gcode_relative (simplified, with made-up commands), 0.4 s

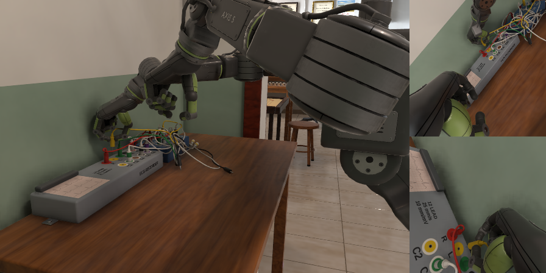R 640 153 100, 17 -10 -98, 79 61 7, 2, tips 18 33 107, 19 55 110, 6 46 62, -10 43 56, -22 42 51. L 351 311 208, 0 0 -100, -96 27 0, 13, tips 18 -27 107, 18 -67 108, 6 -44 74, -10 -40 66, -21 -39 60. Base. Camera 33 881 333, 40 -89 -23, -91 -41 1

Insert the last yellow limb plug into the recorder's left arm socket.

T1 G91 G1 X-0.1 Y-0.3 Z-14.2 A0.2 B-0.3 C0.0 S0.0
T2 G91 G1 X0.0 Y0.0 Z0.0 A0.0 B0.0 C0.0 S13.2
